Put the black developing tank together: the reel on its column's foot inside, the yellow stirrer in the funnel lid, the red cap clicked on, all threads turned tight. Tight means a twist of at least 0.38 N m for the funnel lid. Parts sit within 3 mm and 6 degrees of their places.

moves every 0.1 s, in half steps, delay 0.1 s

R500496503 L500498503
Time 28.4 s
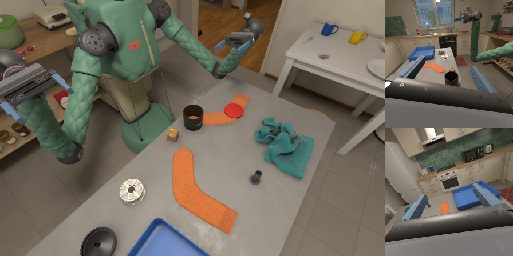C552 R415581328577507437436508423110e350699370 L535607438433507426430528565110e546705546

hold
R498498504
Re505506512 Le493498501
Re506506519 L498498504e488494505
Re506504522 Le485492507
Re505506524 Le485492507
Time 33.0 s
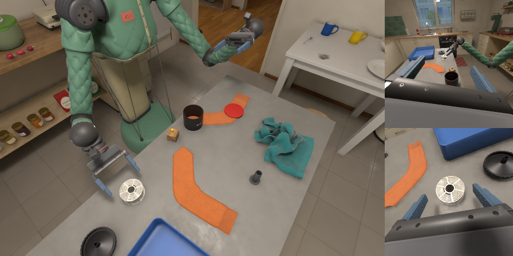C552 R441667317558564450434500425110e343705424 L535607438433507426430528565110e529688560

hold
hold
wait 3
R500494503
R501492504
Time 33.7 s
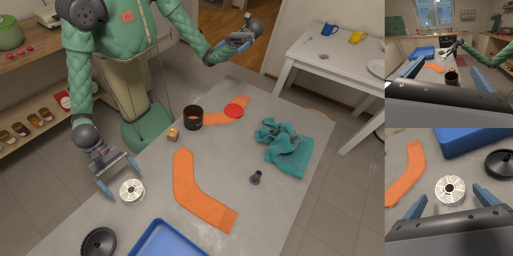C552 R441668317558564450434500425110e343705424 L535607438433507426430528565110e529689560

hold
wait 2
R500500500
R503506495
R509512489
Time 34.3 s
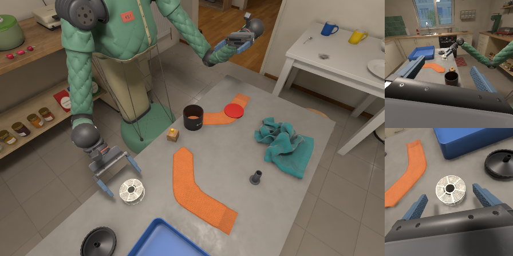C552 R441668317558564450434500425110e343705424 L535607438433507426430528565110e529689560

R514516485
R517516486
R516516488
R512510492
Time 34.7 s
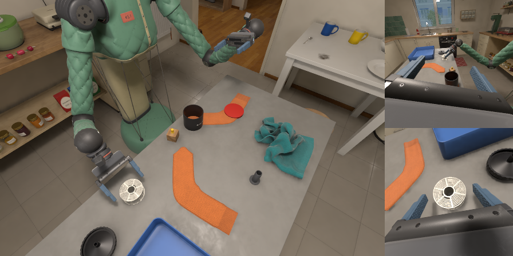C552 R444672313558564450434500425110e345705423 L535607438433507426430528565110e529689560

R507506496
hold
hold
R498494501500500500468
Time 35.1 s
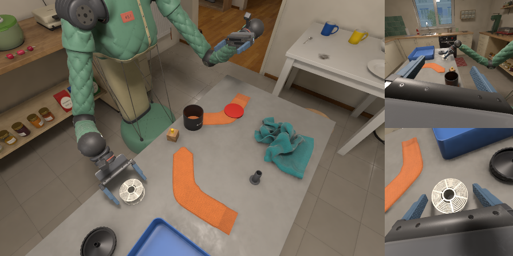C552 R446674312558564450434500425110e346705423 L535607438433507426430528565110e529689560

hold
R500496503
hold
hold
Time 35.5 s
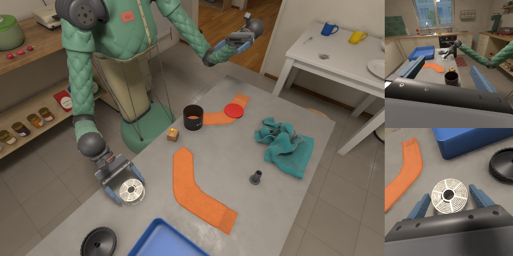C552 R446674312558564450434500425083e346705422 L535607438433507426430528565110e529689560

hold
R498494501500500500494
R500484503
R501470502
R511452504500496500500e520488472
